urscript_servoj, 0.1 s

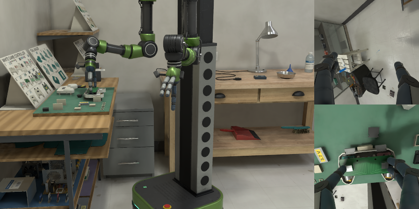R joints 4 -7 110 36 -86 116, 447 -178 83, 0 0 -100, -45 -90 0, 95, tips 0 -56 146, 12 55 147, -12 56 147. L joints 43 -13 123 -1 -114 -1, 346 470 130, 43 40 -81, -60 -54 -59, 126, tips 0 75 145, 12 -74 147, -12 -74 147. Torso joints 751. Base. Camera 1059 1621 474, -48 -84 -26, -87 50 -1
servoj([0.0622, -0.1187, 1.9179, 0.6348, -1.5021, 2.0245]) # right
rq_move(64) # right
set_thumb([0.000, -0.056, 0.146]) # right
set_index([0.012, 0.055, 0.147]) # right
set_middle([-0.012, 0.056, 0.147]) # right
servoj([0.7529, -0.2202, 2.1482, -0.0113, -1.9948, -0.0202]) # left
rq_move(0) # left
set_thumb([0.000, 0.075, 0.145]) # left
set_index([0.012, -0.074, 0.147]) # left
set_middle([-0.012, -0.074, 0.147]) # left
set_torso([0.751])
set_base([0.000, 0.000, 0.0000])

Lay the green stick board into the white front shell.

servoj([0.0607, -0.1191, 1.9035, 0.6351, -1.4889, 2.0165]) # right
rq_move(93) # right
set_thumb([0.000, -0.048, 0.147]) # right
set_index([0.012, 0.049, 0.148]) # right
set_middle([-0.012, 0.049, 0.147]) # right
